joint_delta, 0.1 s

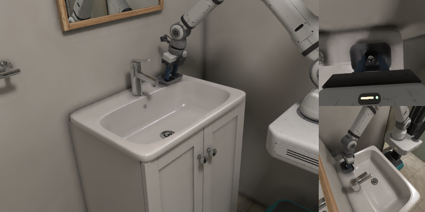R joints -6 38 94 -4 30 10, 701 59 170, 31 0 -95, 0 -100 0, 35. Torso joints 445. Camera -189 1015 660, 64 -63 -44, -72 -69 -5

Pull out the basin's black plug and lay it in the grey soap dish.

R499503499500498501501
